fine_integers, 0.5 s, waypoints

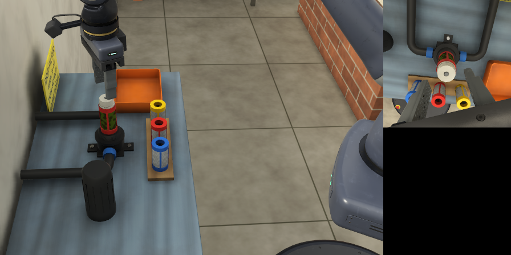R 659 163 998, 1 0 -100, 79 -62 1, 52. Camera 213 832 1569, 27 -71 -65, -92 -39 4
65863,16326,99783,28170,13740,72,5167

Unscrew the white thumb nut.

65911,16424,97020,28201,13760,54,5167
